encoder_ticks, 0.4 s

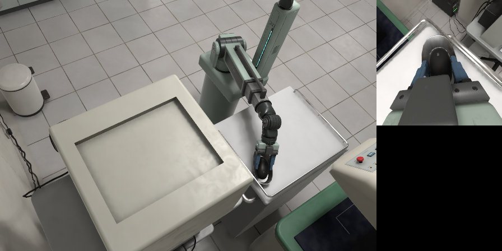R joints -70 102 47 47 -11 -63 17, 327 663 960, 37 53 -76, 82 -58 0, 57. Camera 1084 924 2341, -35 -38 -85, -84 54 10
1248,3212,47,47,1922,1328,2241,57

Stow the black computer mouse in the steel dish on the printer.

1248,3212,47,47,1924,1328,2239,72
